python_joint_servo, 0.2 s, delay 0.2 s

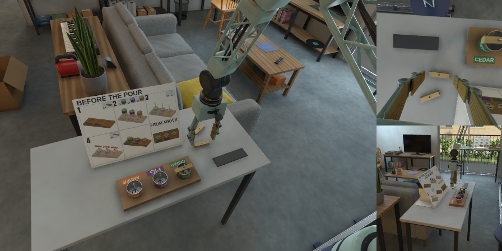R joints -13 51 110 0 19 17, 736 164 55, -1 0 -100, 7 100 0, 98. Torso joints 260. Base. Camera 172 569 872, 59 -33 -73, -41 -91 8
arm.servo_j([-0.227, 0.887, 1.924, 0.005, 0.335, 0.289])
arm.gripper.move(0.098)
torso.move(0.260)
base.move(0.000, 0.000, 0.000)

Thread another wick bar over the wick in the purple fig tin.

arm.servo_j([-0.228, 0.904, 1.927, -0.004, 0.313, 0.299])
